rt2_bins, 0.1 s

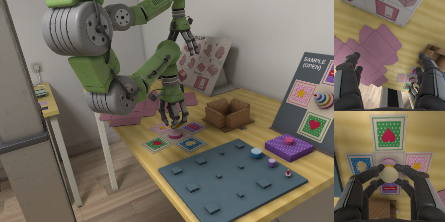R 352 -9 57, 0 0 -100, -14 99 0, 20, tips 19 -18 146, 18 18 146, -18 17 146, -18 -18 146. L 575 272 249, 0 0 -100, 31 -95 0, 126, tips 18 74 147, 18 -74 147, -18 -74 147, -18 74 147. Base. Camera -49 -779 476, 40 83 -39, 87 -48 -10

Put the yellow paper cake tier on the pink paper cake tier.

0 127 128 124 128 128 128 244 128 128 128 128 128 128 128 128 128 128 128 128 128 128 128 128 128 128 0 128 128 128 128 128 128 128 128 128 128 128 128 128 128 128
